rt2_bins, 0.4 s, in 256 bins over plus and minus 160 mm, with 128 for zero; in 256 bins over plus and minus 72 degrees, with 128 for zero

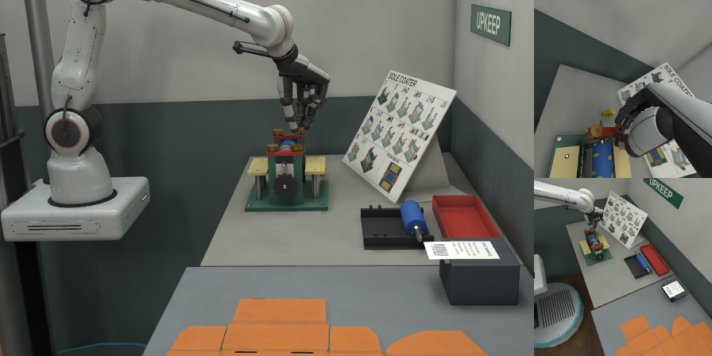R 605 137 173, 0 -1 -100, 52 85 -1, 17, tips 21 48 176, 33 85 177, 9 87 178, -14 60 80, -31 60 72. Base. Camera 669 -1569 532, -9 96 -28, 100 8 -5

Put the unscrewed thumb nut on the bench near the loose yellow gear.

0 127 129 136 128 128 128 251 128 128 128 128 128 128 128 128 128 128 128 128 128 128 128 128 128 128
